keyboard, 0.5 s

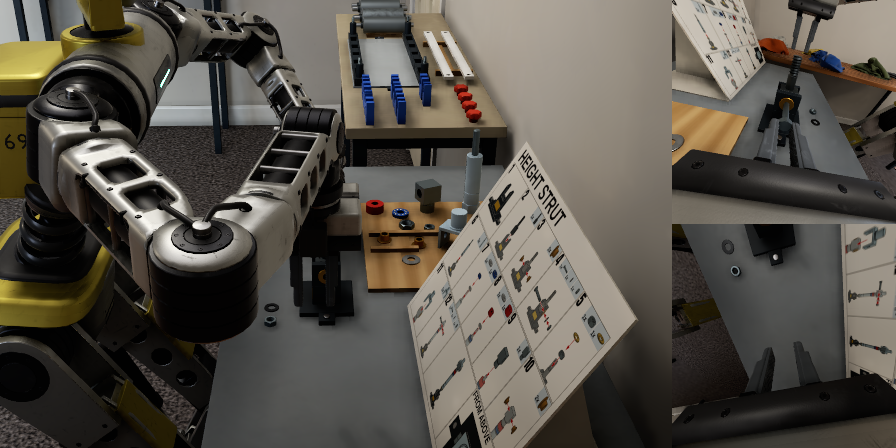R -28 538 843, 0 100 0, 100 0 2, 28. L -17 615 1119, 2 23 -97, -100 0 -2, 16. Base. Camera 669, 0 46 89, 100 0 0

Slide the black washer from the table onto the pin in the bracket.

L> s11 x16
